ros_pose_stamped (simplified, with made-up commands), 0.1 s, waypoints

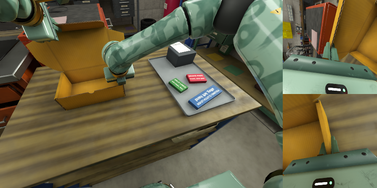R 612 -29 23, 47 2 -88, 2 -100 -1, 9. L 667 138 254, 84 -1 -53, -53 -1 -84, 2. Base. Head -16 50. Camera 219 -21 379, 62 -18 -77, -27 -96 0
right_pose: {position: {x: 0.6123, y: -0.0289, z: 0.0234}, orientation: {x: -0.970, y: -0.010, z: -0.242, w: 0.007}}
right_gripper: {position: 0.0093}
left_pose: {position: {x: 0.6666, y: 0.1381, z: 0.2543}, orientation: {x: -0.621, y: 0.618, z: -0.345, w: 0.337}}
left_gripper: {position: 0.0021}
base: {forward: 0.0000, left: 0.0000, turn_left: 0.000}
head: {pan: -0.279, tilt: 0.872}

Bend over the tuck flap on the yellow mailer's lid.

right_pose: {position: {x: 0.6213, y: -0.0306, z: 0.0236}, orientation: {x: -0.968, y: 0.001, z: -0.251, w: 0.001}}
right_gripper: {position: 0.0063}
left_pose: {position: {x: 0.6747, y: 0.1350, z: 0.2527}, orientation: {x: -0.627, y: 0.626, z: -0.327, w: 0.329}}
left_gripper: {position: 0.0000}
base: {forward: -0.0001, left: 0.0002, turn_left: 0.000}
head: {pan: -0.277, tilt: 0.872}
